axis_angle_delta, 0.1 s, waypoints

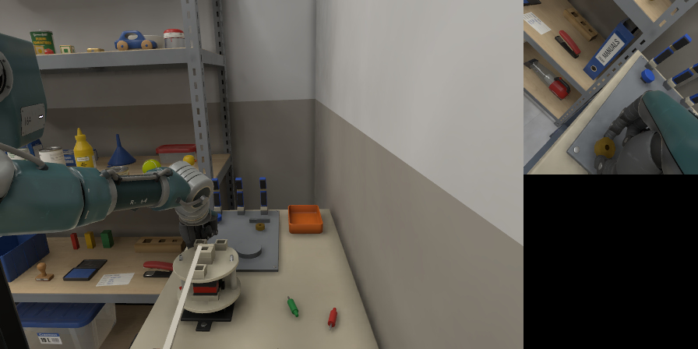R 411 -148 20, 1 -1 -100, 17 99 -1, 10, tips 15 28 124, 16 62 126, 7 43 69, -10 41 61, -21 39 55. Base. Camera 389 -793 397, 26 92 -30, 96 -29 -4

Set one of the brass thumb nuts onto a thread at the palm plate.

position: 0.2 -0.6 6.3; rotation: 0.56 -0.12 -0.82 0.9; gripper: 0.0; thumb: 0.1 1.1 -0.3; index: 0.1 -1.0 -0.3; middle: 0.0 0.0 -0.3; ring: 0.0 0.0 -0.2; little: 0.0 0.1 -0.2
base: 0.0 0.0 0.0
